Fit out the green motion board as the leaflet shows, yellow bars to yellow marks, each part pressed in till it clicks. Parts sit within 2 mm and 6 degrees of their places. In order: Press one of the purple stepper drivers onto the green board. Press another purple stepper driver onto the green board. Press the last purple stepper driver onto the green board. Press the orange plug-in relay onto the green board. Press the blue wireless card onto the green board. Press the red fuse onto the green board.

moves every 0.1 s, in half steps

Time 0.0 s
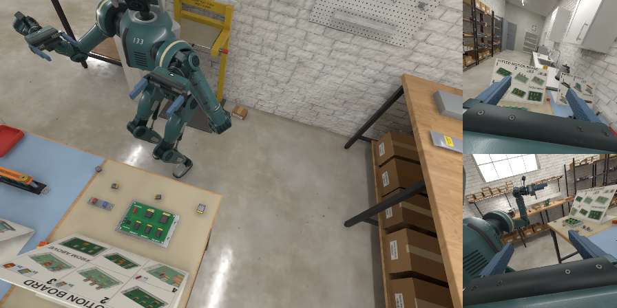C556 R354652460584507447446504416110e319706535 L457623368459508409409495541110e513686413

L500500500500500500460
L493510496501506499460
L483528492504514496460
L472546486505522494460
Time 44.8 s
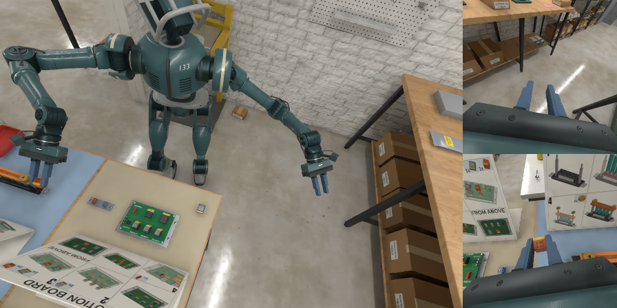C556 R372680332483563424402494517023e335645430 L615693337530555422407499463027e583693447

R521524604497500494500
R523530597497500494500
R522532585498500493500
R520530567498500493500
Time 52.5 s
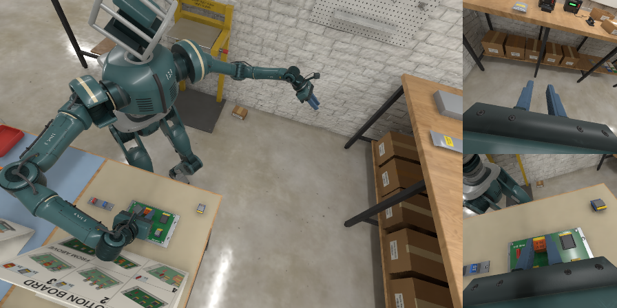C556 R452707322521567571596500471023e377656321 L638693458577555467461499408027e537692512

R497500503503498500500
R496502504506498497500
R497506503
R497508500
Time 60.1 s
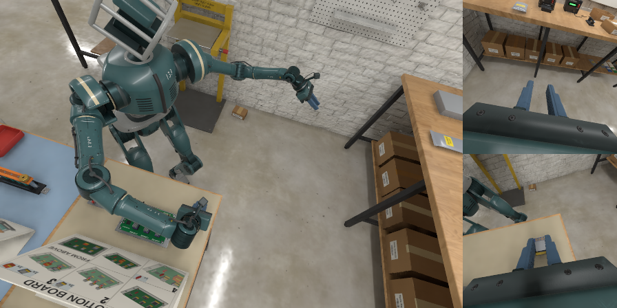C556 R499711331521567571596501471021e421659324 L638693458577555467461499408027e537692512

R495430479e499464501
R492438473e503466503
R492452473501500499500
R494466480
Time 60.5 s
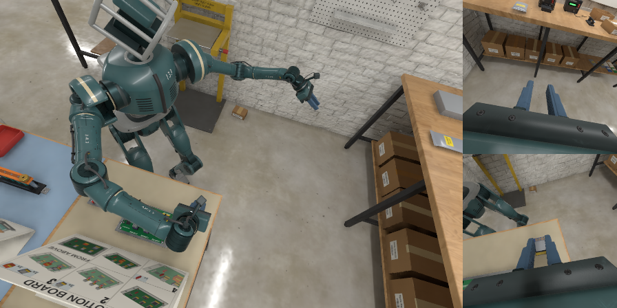C556 R497697326521567571596500472021e421653324 L638693458577555467461499408027e537693512

R497478489
R498490496
hold
hold
B500501499
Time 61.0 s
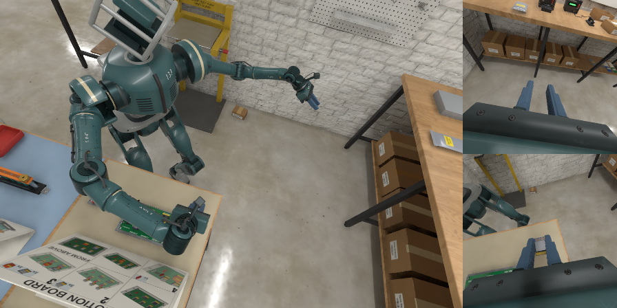C556 R497694324521567571596500472021e421652324 L638693458577555467461499408027e537693512

B500503496
B499506491
B499510486
R500500500 B498513482
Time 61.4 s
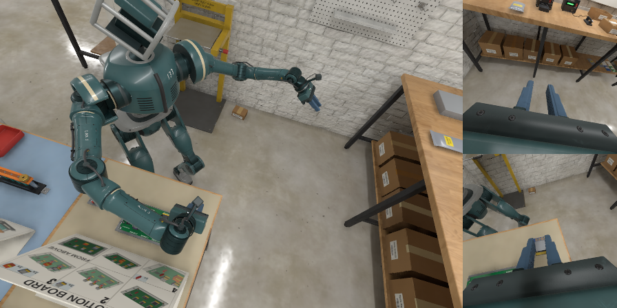C556 R495694325523567571595500469021e420652326 L639693454576555465459499409027e540693511

B498516478
B498519473
B498522469
B498524465
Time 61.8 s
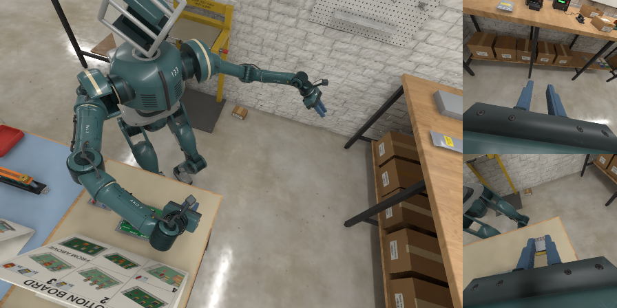C556 R491694326528567569592500462021e416652333 L645693444573555460452499412027e551693508

B498527462
B498529458
B498531455
B497533452
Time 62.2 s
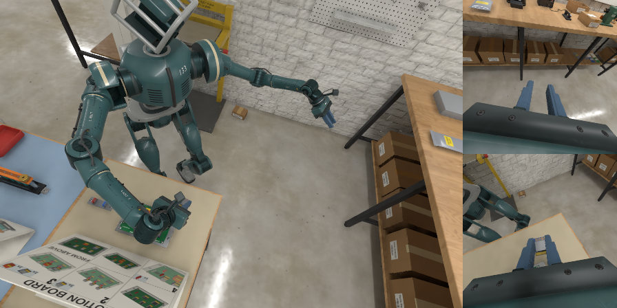C556 R485694328537567565587500451021e411652344 L652693426567555451441499419027e566693502

B497536450
B497537448
B498538446
B497539445
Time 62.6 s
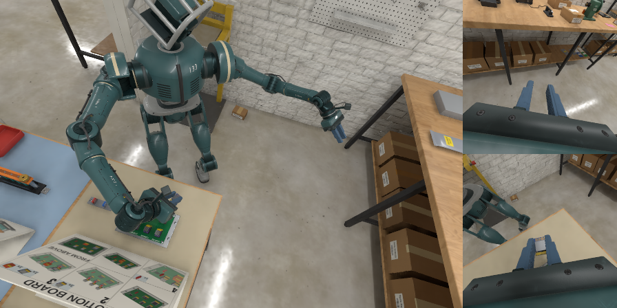C556 R477694332546567558578500438021e406652360 L657693403559555441429499429027e584693491

B497539444
B497540443
B498541442
B497540443
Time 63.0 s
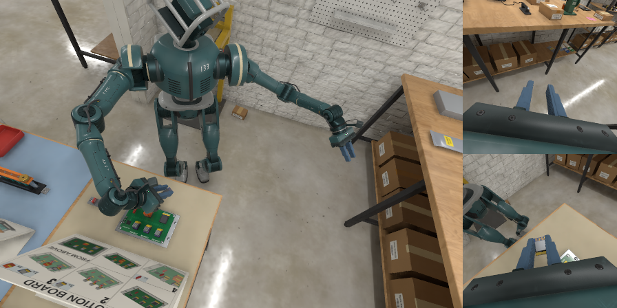C556 R469694337555567550567500426021e404652377 L659693377548555432419500442027e602693476

B497539444
B497539445
B498538446
B498537448
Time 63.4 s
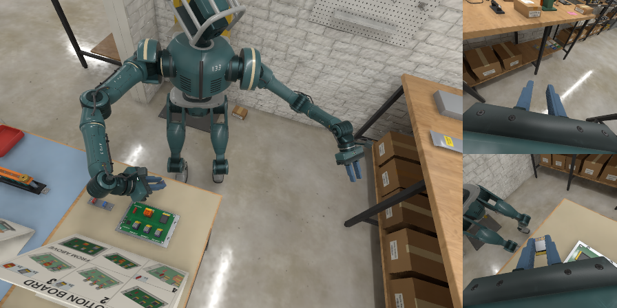C556 R462694344563567540554500416021e405652394 L656693352536555425410499456027e616693459

B497535450
B497533452
B497532455
B498530458
